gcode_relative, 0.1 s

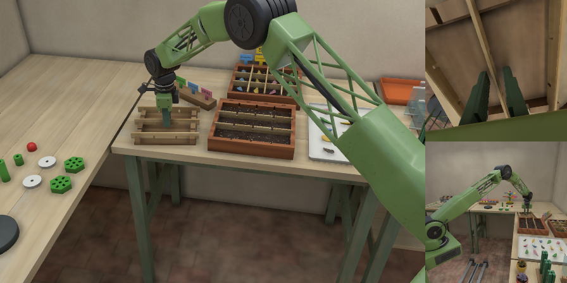R 1060 -1 19, 0 0 -100, 75 -67 0, 23. Base. Camera 73 670 831, 60 -53 -60, -66 -75 1

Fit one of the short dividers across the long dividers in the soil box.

G91 G1 X0.0 Y0.0 Z0.0 A0.0 B0.0 C0.0 S0.0
